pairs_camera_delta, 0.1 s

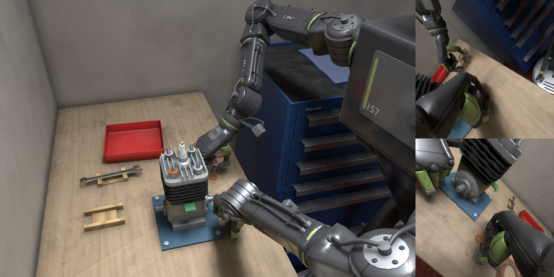R 14 94 1058, 1 82 58, -91 24 -33, 18, tips 17 24 106, 17 70 108, 6 44 74, -10 40 66, -22 39 60. L 61 219 908, -10 82 57, -1 57 -82, 7, tips 18 -31 106, 18 -62 107, 7 -45 64, -10 -42 58, -22 -41 52. Base. Camera 706, 0 -82 -57

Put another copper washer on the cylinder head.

R: position x=+0 y=+0 z=+0 grip=+1 thumb thumb_x=+0 thumb_y=+0 thumb_z=+0 index index_x=-1 index_y=+0 index_z=-1 middle middle_x=-1 middle_y=+0 middle_z=+0 ring ring_x=+0 ring_y=+0 ring_z=+1 little little_x=+0 little_y=+0 little_z=+0 | L: position x=+0 y=-8 z=-5 rotation rx=+0.0 ry=+0.0 rz=-0.1 grip=-7 thumb thumb_x=+0 thumb_y=-2 thumb_z=-2 index index_x=+1 index_y=+4 index_z=-2 middle middle_x=+0 middle_y=+0 middle_z=+0 ring ring_x=+0 ring_y=+0 ring_z=+0 little little_x=+1 little_y=+1 little_z=+0 | base forward=+0 left=+0 turn_left=+0.0
